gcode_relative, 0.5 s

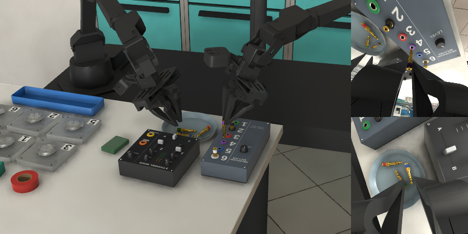R 415 -64 948, -5 40 -91, 98 -18 -13, 17. L 468 74 1000, 27 -41 -87, 83 55 -1, 8. Camera 1536 362 1623, -82 -31 -49, -33 94 -5

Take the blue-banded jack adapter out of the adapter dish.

T1 G91 G1 X-0.6 Y9.4 Z-21.3 A-0.4 B0.3 C-0.4 S17.1
T2 G91 G1 X0.0 Y-1.0 Z-7.1 A0.0 B-0.5 C0.0 S0.0
